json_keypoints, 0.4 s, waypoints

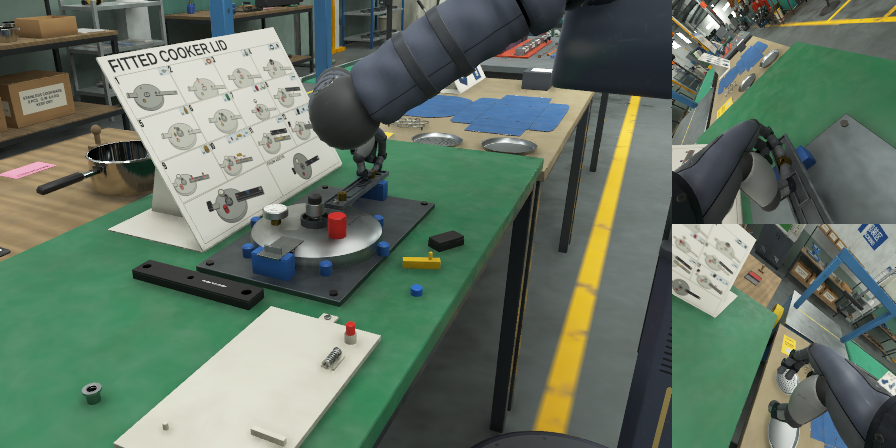R 419 -436 312, 0 0 -100, 100 0 0, 40, tips 15 19 124, 24 75 125, 6 74 125, -10 40 66, -21 39 60. L 486 4 55, 0 1 -100, -4 100 1, 4, tips 18 -33 106, 18 -59 108, 6 -45 63, -11 -43 56, -22 -42 51. Camera -139 1004 457, 53 -75 -39, -82 -58 -1
{"right": {"points": [418.8, -435.9, 431.9, 389.3, -436.0, 311.8, 449.4, -436.0, 312.1], "thumb": [15.0, 19.2, 124.3], "index": [24.0, 74.5, 125.5], "middle": [5.8, 74.2, 125.2], "ring": [-9.6, 40.0, 65.9], "little": [-21.1, 38.8, 59.7]}, "left": {"points": [485.4, 3.1, 175.0, 485.4, 15.6, 55.1, 486.4, -8.0, 55.0], "thumb": [18.2, -33.1, 106.3], "index": [18.3, -58.5, 107.7], "middle": [6.3, -44.9, 62.9], "ring": [-10.5, -42.7, 55.9], "little": [-22.2, -42.1, 50.9]}}

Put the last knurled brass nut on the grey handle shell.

{"right": {"points": [418.6, -436.3, 431.6, 388.7, -436.3, 311.5, 449.4, -436.3, 311.8], "thumb": [15.2, 18.8, 124.3], "ring": [-9.7, 40.0, 65.4], "little": [-20.8, 38.8, 59.7]}, "left": {"points": [484.1, 1.4, 173.9, 491.3, 9.3, 53.9, 477.1, -4.8, 53.8], "thumb": [17.9, -39.9, 102.5], "index": [19.9, -50.6, 104.3], "ring": [-10.7, -42.8, 55.5], "little": [-21.8, -42.1, 51.1]}}
